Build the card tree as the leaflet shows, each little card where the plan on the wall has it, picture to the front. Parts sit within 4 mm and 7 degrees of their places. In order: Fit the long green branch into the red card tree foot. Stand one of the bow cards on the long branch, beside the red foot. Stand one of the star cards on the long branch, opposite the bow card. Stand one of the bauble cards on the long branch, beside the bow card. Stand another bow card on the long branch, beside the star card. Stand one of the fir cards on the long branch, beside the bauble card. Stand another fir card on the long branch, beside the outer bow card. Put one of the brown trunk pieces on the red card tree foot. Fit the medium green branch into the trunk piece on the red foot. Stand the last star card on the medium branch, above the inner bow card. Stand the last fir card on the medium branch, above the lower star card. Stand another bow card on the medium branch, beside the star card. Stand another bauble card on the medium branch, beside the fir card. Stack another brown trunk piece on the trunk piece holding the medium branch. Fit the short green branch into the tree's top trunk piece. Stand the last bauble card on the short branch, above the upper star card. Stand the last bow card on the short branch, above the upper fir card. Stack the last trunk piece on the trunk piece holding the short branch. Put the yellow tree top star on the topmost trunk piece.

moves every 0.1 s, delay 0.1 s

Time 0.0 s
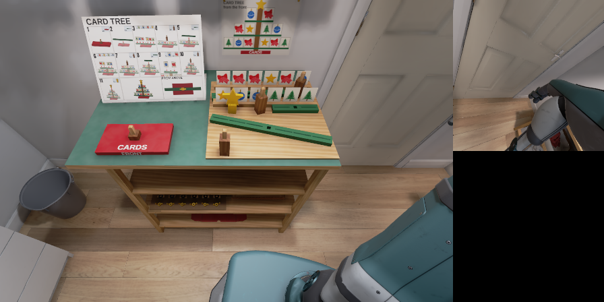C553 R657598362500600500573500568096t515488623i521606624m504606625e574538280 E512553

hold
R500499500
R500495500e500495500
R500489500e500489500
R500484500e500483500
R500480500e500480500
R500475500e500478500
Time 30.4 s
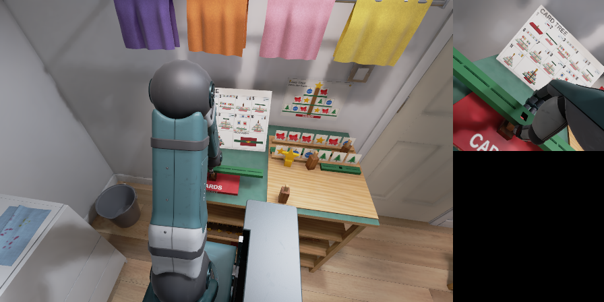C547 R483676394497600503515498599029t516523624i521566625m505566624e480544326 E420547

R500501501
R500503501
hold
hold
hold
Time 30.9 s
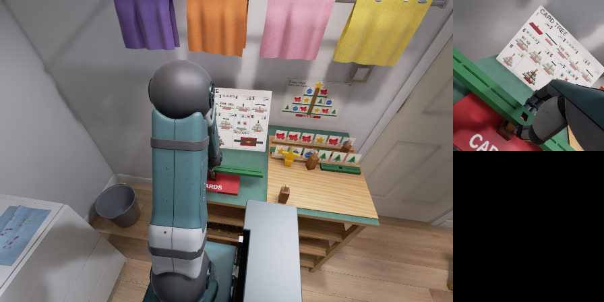C547 R483675394497600503515498599029t515523624i521566625m505567625e480544326 E420547

R500500500
R500501499
R500502498501500500500
R500503498
R500504498501500500500
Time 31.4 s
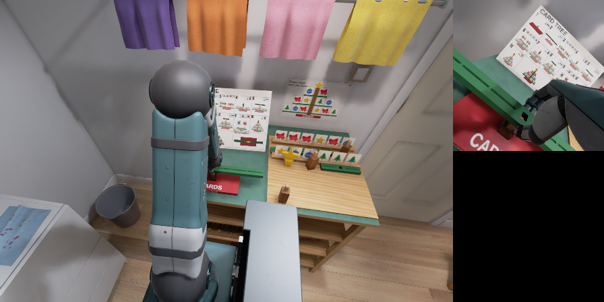C547 R483676394497600504515497599029t515523624i521566625m505567625e480544326 E420547

R500505499
R500505500
R500505500
R500505500
R500505500
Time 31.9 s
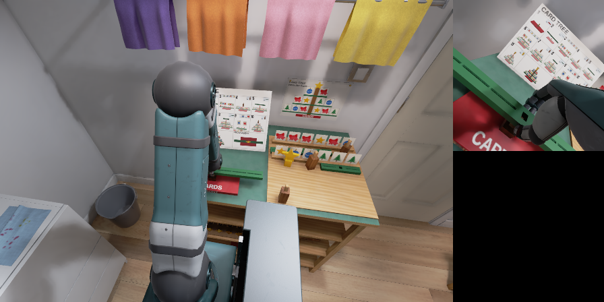C547 R483679393497600504516496599029t515523624i521566625m505567625e480546329 E420547

R500505500
R500505499
R500505499
R500505500
R500505500
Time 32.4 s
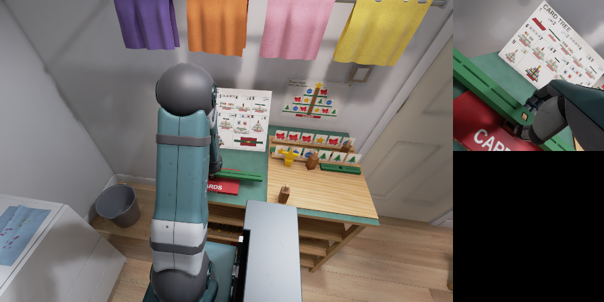C547 R483682393497600504516496599029t515523624i521566625m505567625e480548331 E420547

R500505499
R500506499
R500506499
R500505499
R500505499
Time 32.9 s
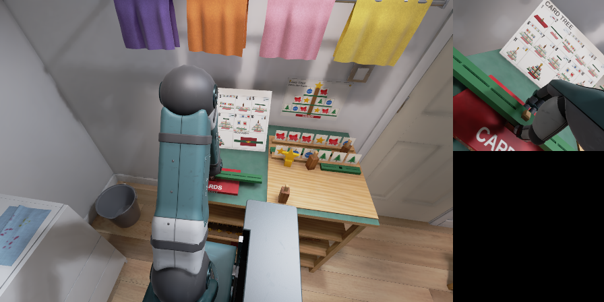C547 R483685393497600504516496599029t515523624i521566625m505567625e481550334 E420547

R500504499
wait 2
R500501500t502514497i499490497m500495498
Rt500505499i500497499m500498499
Rt500499500i500501500m500501500
Rt500497500i500503500m500503500
Rt500495500i500505500m500505500
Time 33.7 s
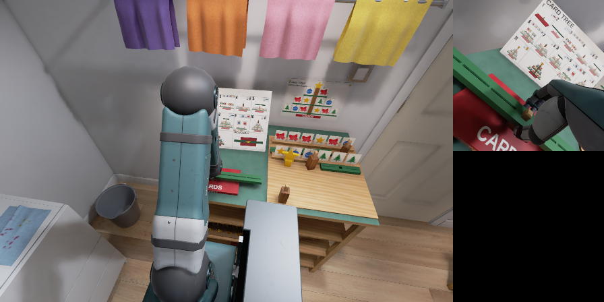C547 R483686393497600504516496599031t515522624i521567625m505567625e481551335 E420547

Rt500491500i500512500m500511500
Rt500495500i500510500m500509500
Rt500498500i500506500
hold
hold
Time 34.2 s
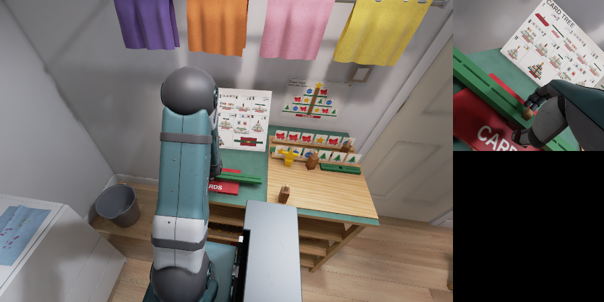C547 R483686393497600504516496599049t515514624i521578626m505578625e481551335 E420547

R500498500
R501488500
R506479502500501500500
R520478509500502498500
R535482516500502495500
R544488519499502494500
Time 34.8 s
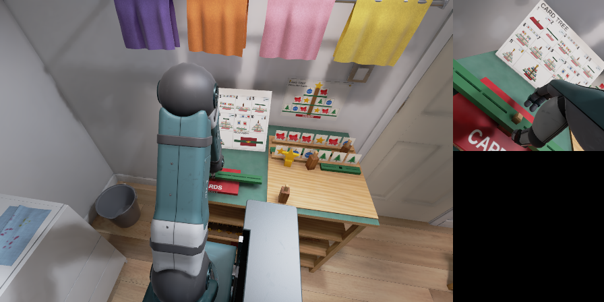C547 R486680395498600504517496598049t515515624i521579625m505579625e482547330 E420547

R547492520498502494500
R548495519498501494500
R548495520499501493500
R548495520499500494500
R548494519498500494500
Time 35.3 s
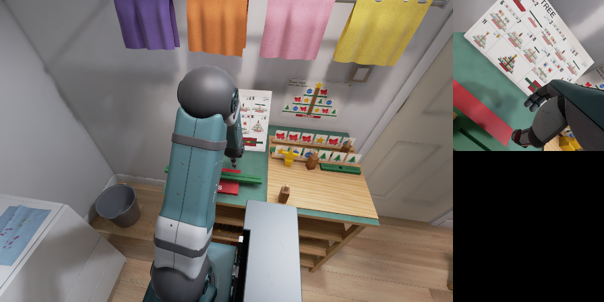C547 R510675405508600502519497598049t515515624i521579625m505579625e490549331 E420547

R548494519498500494500
R548495519498499494500
R547495519498499494500
R545495518498499494500
R537495514499499495500
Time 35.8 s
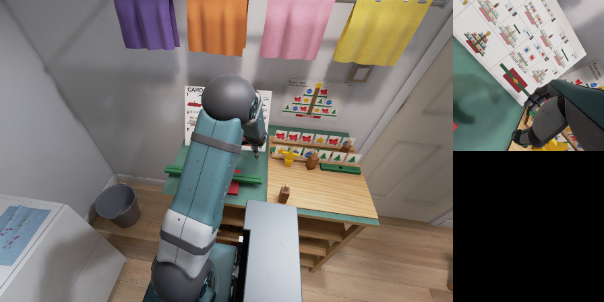C547 R532673414518598498518499598049t515515624i521579625m505579625e499555334 E420547

R527497510499499496500
R515498505
hold
hold
hold
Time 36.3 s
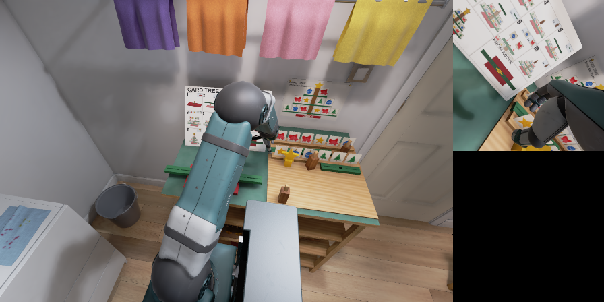C547 R546671420524597496516500599049t515515624i521579625m505579625e504559336 E420547

R500500500 B496500500
B485500500
B469500500
B455500500
B446500500
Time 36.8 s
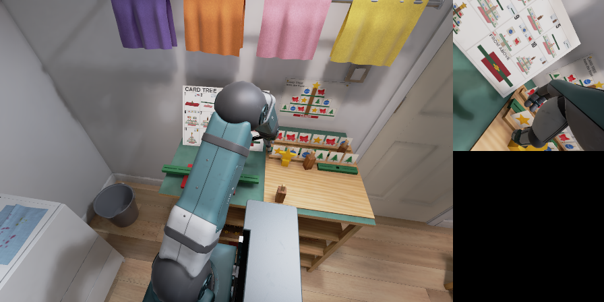C547 R547671420524597496516500599049t515515624i521579625m505579625e507559336 E420547

B444500500
B447500500
B456500500
B469500500
B485500500
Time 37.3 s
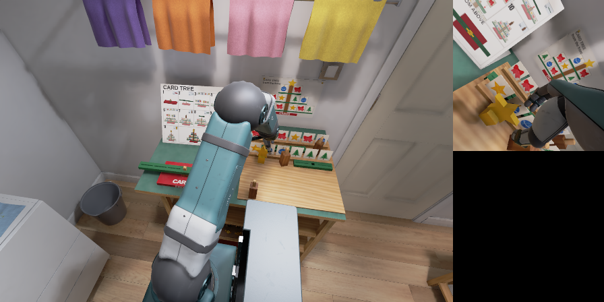C547 R546671420524597496516500599049t515515624i521579625m505579625e503558336 E420547

hold
hold
hold
hold
hold
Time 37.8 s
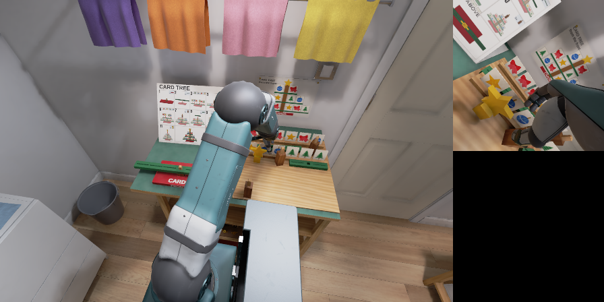C547 R546671420524597496516500599049t515515624i521579625m505579625e504558336 E420547

hold
hold
hold
R506498512t500511500i500489500m500490500
R512497524t500512500i500488500m500489500
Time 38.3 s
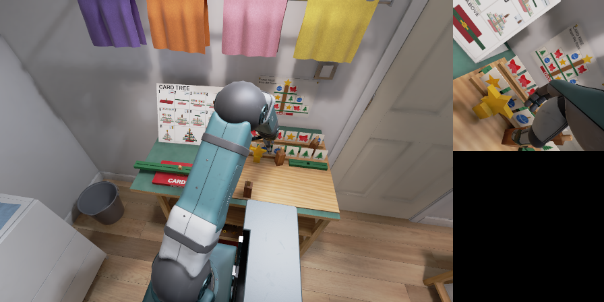C547 R546671420524597496516500599049t515515624i521579625m505579625e504558336 E420547

R517496534t500511500i500487500m500489500
R518495538t500505500i500494500m500495500
R518494538i500497500m500496500
R517495536t500502500
R517497534t500500499i500498499m499500500
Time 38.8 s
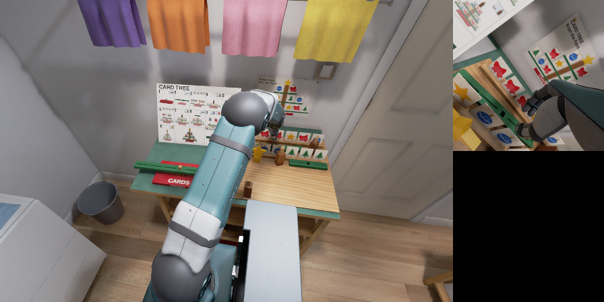C547 R554669435523597496516500599024t515527624i521565626m505567625e507569344 E420547

R516499532t500507498i499494498m500498499
R514502529t500502500i500497500m500499500
R512505525t501509499i500495499m500497500
R509511518t501513497i500492498m500495499
R506516512t500498501i500504500m500500501
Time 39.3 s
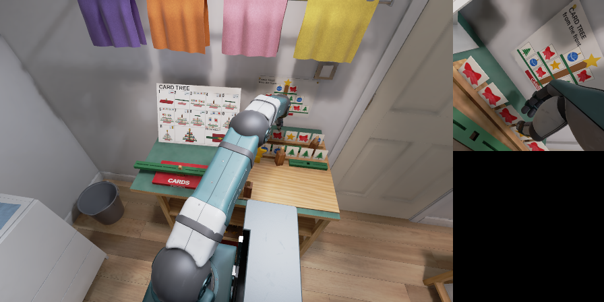C547 R562669452523597496516500599015t515532623i521560625m504564625e511587351 E420547

R503518506m500502501
R500518502
R499516500i500503501m500501500
R499514499500500500500
R500511500
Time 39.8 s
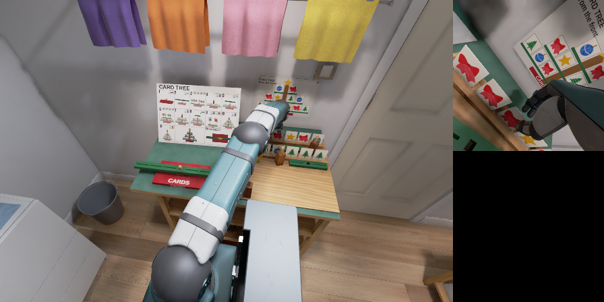C547 R564678456524597496516500599019t515530624i521564625m504564626e513597354 E420547

R500508500
R500504500
hold
hold
Rt500505500i500495500m500495500
hold
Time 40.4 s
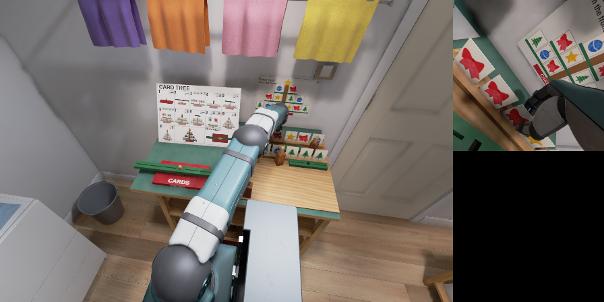C547 R564681456523597496516500599019t515530624i521564625m504564625e513600354 E420547

Rt500505500i500495500m500495500
Rt500504500i500495500m500495500
Rt500504500i500495500m500495500
Rt500504500i500494500m500495500
Rt500504500i500494500m500494500
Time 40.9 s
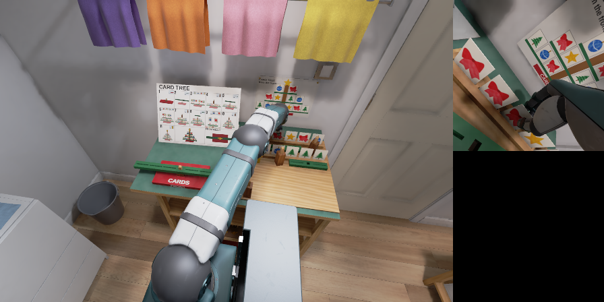C547 R564681456524597496516500599005t516537624i521557626m504556626e513600354 E420547

Rt499504500m500496500
Rt500501499i500498499m500499499
Rt500507497i499496498m500498498
Rt501513495i499492496m500496497
Rt502516494i499490496m500495497
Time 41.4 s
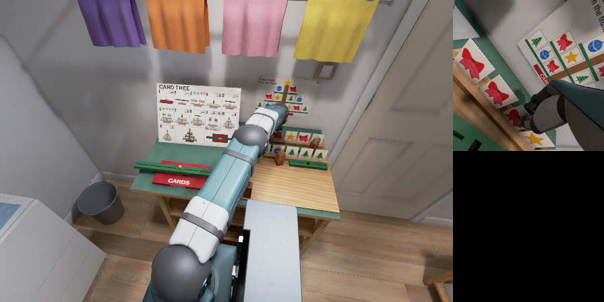C547 R564681456524597496516500599000t515539624i521552625m504552625e513600354 E420547

R500498499i499491496
R498489497
R495479493
R487471483501500500500
R480470472502500500500
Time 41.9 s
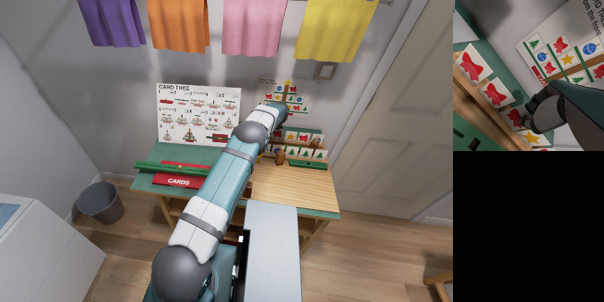C547 R563677454524597496516500599000t515541624i520551625m504552625e512594353 E420547

R476470465502500500500
R475472463502500500500
R474473464501499500500
R474474465501499500500
R475473465501499500500
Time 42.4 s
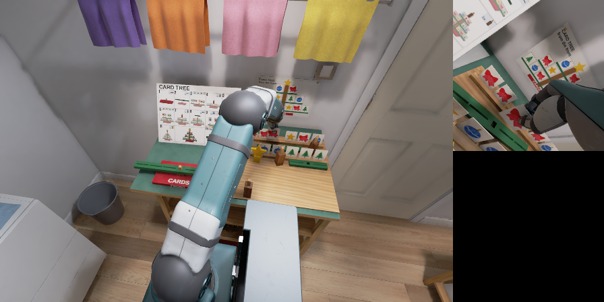C547 R551662438524597501516495599000t515541624i520551625m504552625e505565341 E420547

R476475466501500500500
R480479472
R486485480500500500500
R493492490
hold
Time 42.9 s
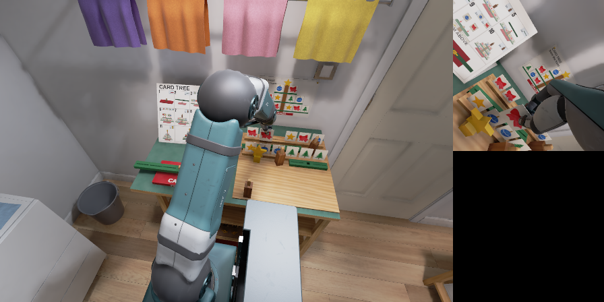C547 R540651423525597504515493599000t515541624i520551625m504552625e497548328 E420547

hold
hold
hold
R500500500500500500500 B506500500
B515500500
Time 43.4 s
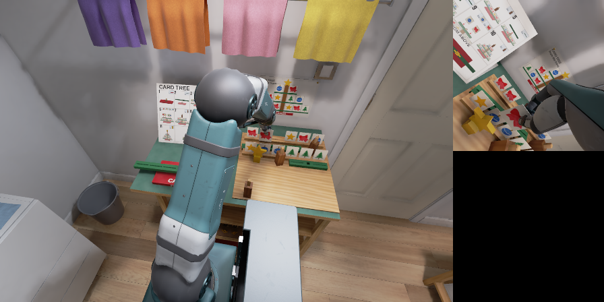C547 R540650422525597503515493599000t515541624i520551625m504552625e496548327 E420547

B527500500
B538500500
Rt501514494m501496498 B548500500
B556500500
B562500500
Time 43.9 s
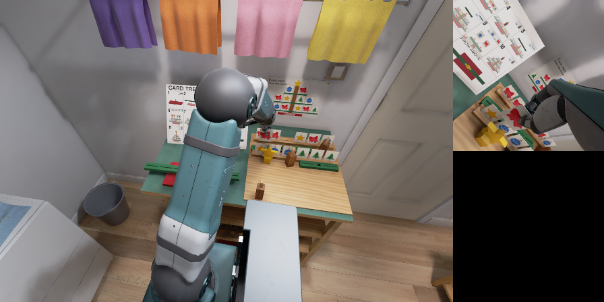C547 R540650422524597503515493599000t515541624i520551625m504552625e493548327 E420547

B566500499
B569500499
B569500500
B568500500
B564500500
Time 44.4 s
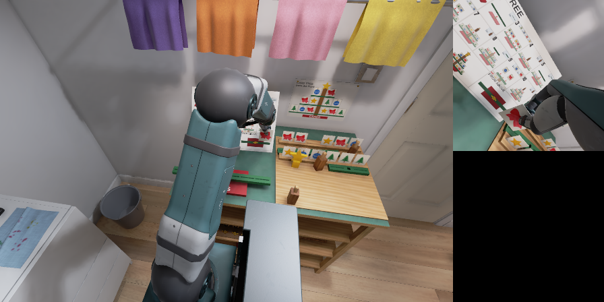C547 R540650422525597503515493599000t515541623i520551625m505552625e496548327 E420547

B559500500
B552500500
B543500500
B533500500
B522500500
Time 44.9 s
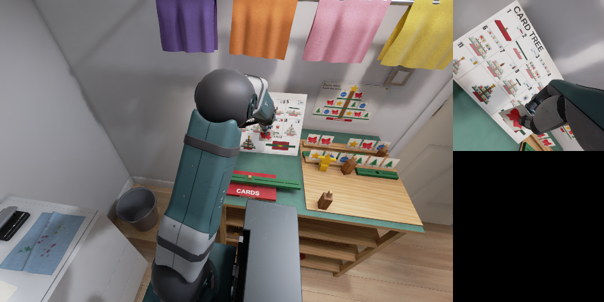C547 R540650422525597503515493599000t515541623i520551625m505552625e497548327 E420547

B511500500
hold
hold
hold
hold
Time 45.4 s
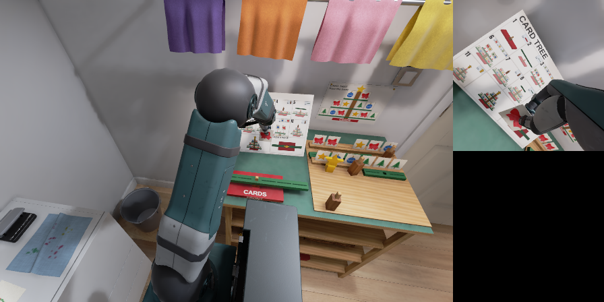C547 R540650422525597503515493599000t515541623i520551625m505552625e496548327 E420547

hold
hold
R492505488
R483510476499500501500
R476514465499499501500
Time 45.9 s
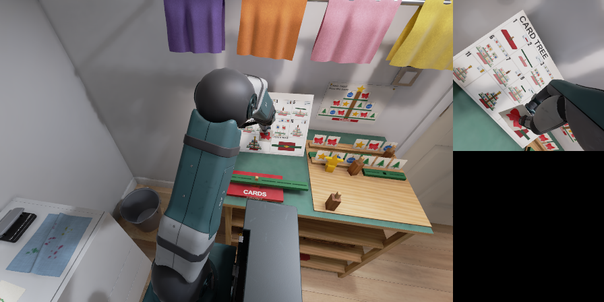C547 R539651420524597503515493599000t515541623i520551625m505552625e496547326 E420547

R472517459498499501500
R470519456498499502500
R470519456498499502500
R471519458498499502500
R474519463498499502500
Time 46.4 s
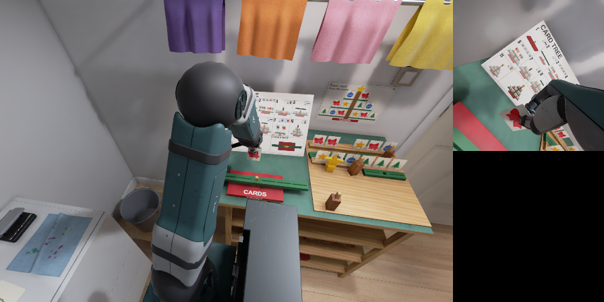C547 R525660399522597502513495599000t515541623i520551625m505552625e491541318 E420547

R482518475498499501500
R490516486
R496512495
R499507499
hold
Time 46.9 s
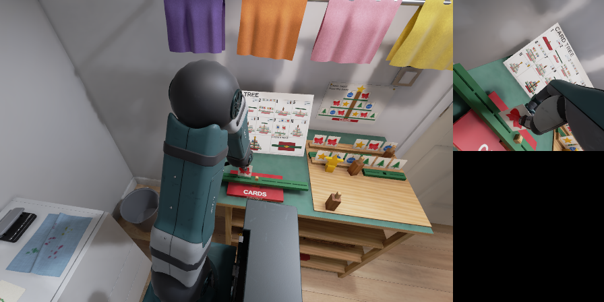C547 R516668387521598500512497599000t515541623i520551625m505552625e490540317 E420547

R500501500
R499500500500500500500
hold
R500500500
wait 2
R500501500
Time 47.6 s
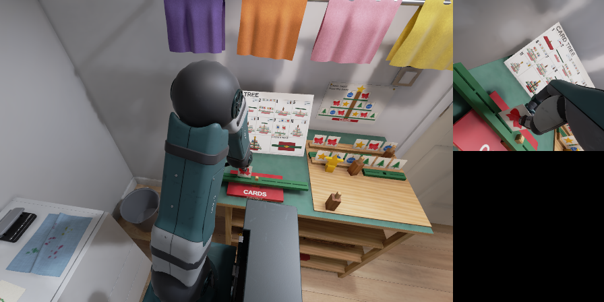C547 R516669387521598500512497599000t515541623i520551625m505552625e490541318 E420547

R500502499500499499500
R501503499
R501503499500499499500
R501504500
R500505500
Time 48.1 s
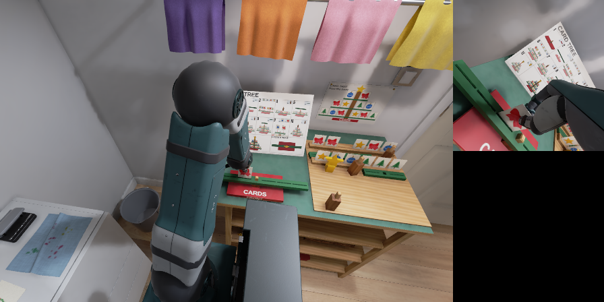C547 R517670387522598500511497599000t515541623i520551625m505552625e490541319 E420547

R500505500
R500505500
R500506500
hold
R500502500
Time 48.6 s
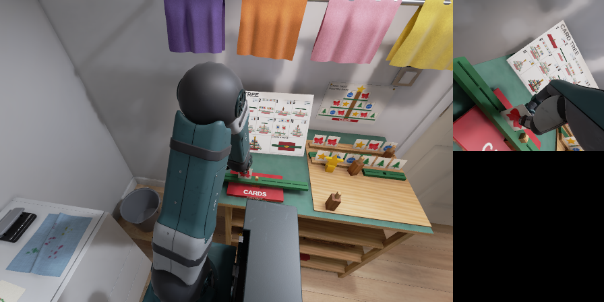C547 R517673387522598500510497599000t515541623i520552625m505552625e491543321 E420547

hold
hold
hold
Rt501507498i500495498m500498499
Rt501500500i500499500m500499500
Rt500498500i500502500m500502500
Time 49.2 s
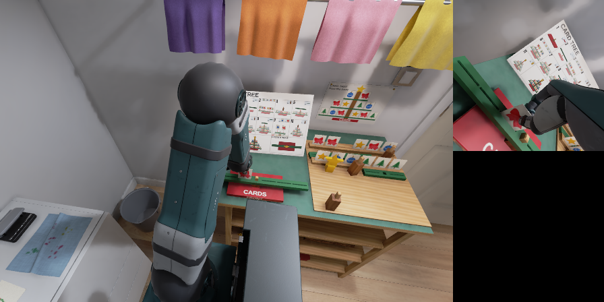C547 R517673387522598500510497599000t515540624i521552625m504552625e491543322 E420547

Rt500496500i500504500m500504500
Rt500491500i500511500m500512500
Rt500490500i500511500m500510500
Rt500494500i500508500
Ri500503500
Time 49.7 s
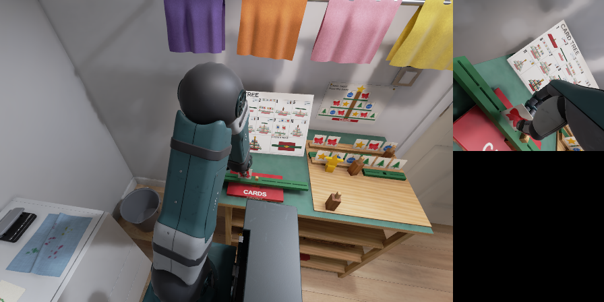C547 R517673387522598500510497599015t515532624i521561625m504562625e491543322 E420547

R500493500
R500480500
R502472509
R505474524500501502500
R509485540500502503500
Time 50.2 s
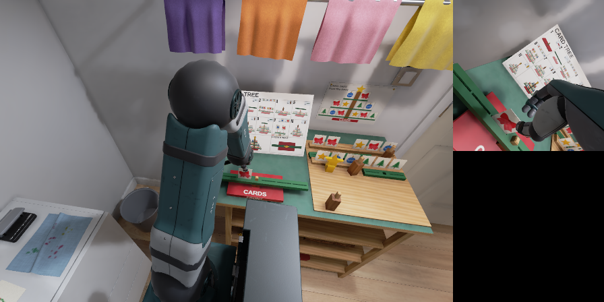C547 R517665390522598501511497599019t515530624i521564625m504564625e489540317 E420547

R511499549500502503500
R511508551500502503500
R511511551500502503500
R511512551500502503500
R511512551500503503500
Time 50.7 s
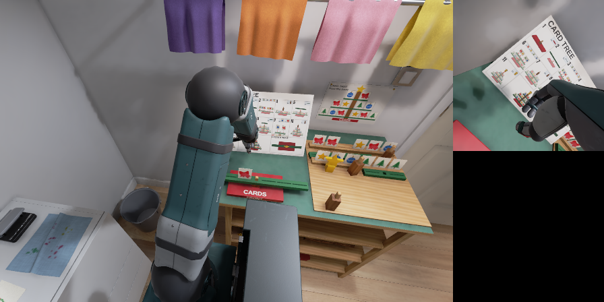C547 R523666415516599499515499599019t515530624i521564625m504564625e493548328 E420547

R510511545500502503500
R507509535501502502500
R504506522
R502502510
hold
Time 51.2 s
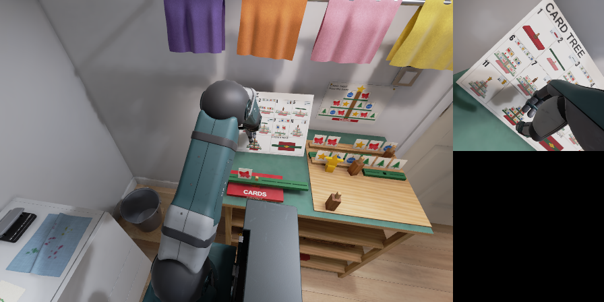C547 R526671432512599498518500598019t515530624i521564625m504564625e496561341 E420547

hold
R499501499500500500500
B498500500
R500500500 B490500500
B479500501
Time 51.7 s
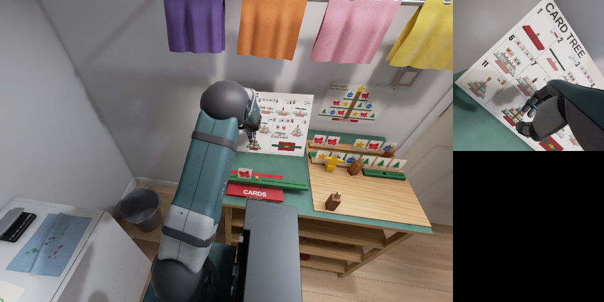C547 R527671433512599498518500598019t515530624i521564625m504564625e497561342 E420547

B467500501
B457500501
B448500501
B440500502
B435500502
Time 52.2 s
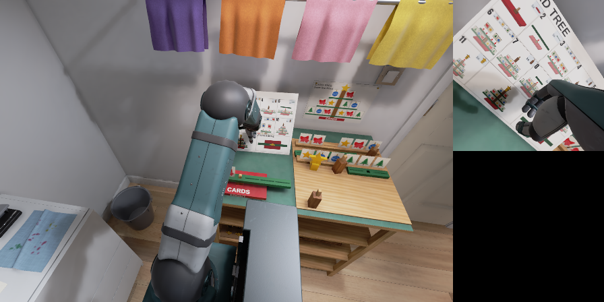C547 R527671433512599498518500598019t515530624i521564625m504564625e494561342 E420547

B432500502
B431500502
B431500502
B434500502
B439500502
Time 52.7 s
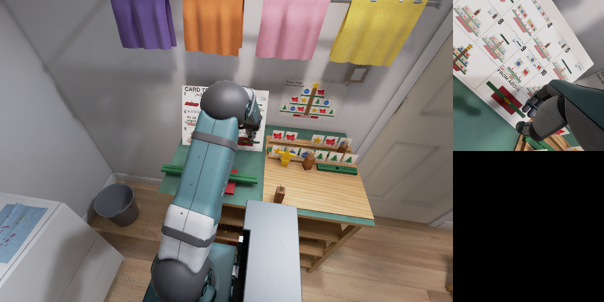C547 R527671433512599498518500598019t515530624i521564625m504564625e497561342 E420547

B446500501
B453500501
B463500501
B474500501
B486500500
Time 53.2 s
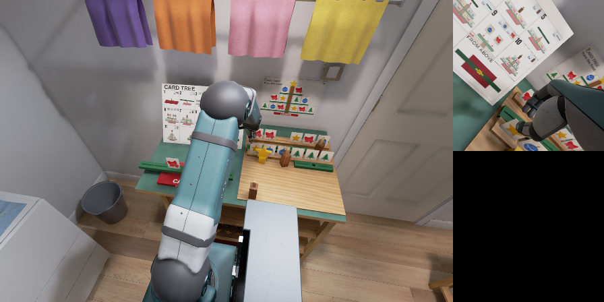C547 R526671433512599498518500598019t515530624i521564625m504564625e494561342 E420547

hold
hold
hold
hold
R499512500
